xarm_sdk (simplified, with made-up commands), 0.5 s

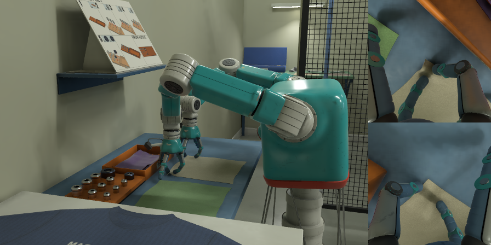R 460 -111 12, 0 0 -100, -100 8 0, 34, tips 0 -23 122, 95 0 110, 0 24 122, -95 0 109. L 462 98 10, -1 3 -100, 100 -9 -1, 13, tips 0 14 118, 90 0 114, 0 -11 117, -91 0 113. Base. Camera -11 1328 488, 32 -92 -22, -95 -32 -1
right.set_servo_cartesian([459.7, -110.6, 11.8, 179.8, 0.0, -94.8])
right.set_gripper_position(228)
right.move_thumb(0.0, -23.2, 122.2)
right.move_index(95.0, 0.0, 109.7)
right.move_middle(0.0, 24.0, 122.0)
right.move_ring(-95.2, 0.0, 109.2)
left.set_servo_cartesian([462.1, 98.2, 10.5, -179.5, -1.8, 85.0])
left.set_gripper_position(84)
left.move_thumb(0.0, 14.5, 118.4)
left.move_index(89.9, 0.0, 113.7)
left.move_middle(0.0, -11.5, 116.9)
left.move_ring(-91.3, 0.0, 112.5)
base.move(0.0, 0.0, 0.0)

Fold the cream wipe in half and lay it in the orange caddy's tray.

right.set_servo_cartesian([455.6, -111.1, 9.7, 180.0, 0.0, -94.8])
right.set_gripper_position(24)
right.move_thumb(0.0, -9.3, 117.5)
right.move_index(88.2, 0.0, 115.2)
right.move_middle(0.0, 4.5, 114.2)
right.move_ring(-89.4, 0.0, 114.1)
left.set_servo_cartesian([457.3, 98.7, 8.8, -179.6, -1.8, 84.9])
left.set_gripper_position(116)
left.move_thumb(0.0, 15.1, 120.9)
left.move_index(94.7, 0.0, 109.8)
left.move_middle(0.0, -11.8, 120.0)
left.move_ring(-95.0, 0.0, 110.2)
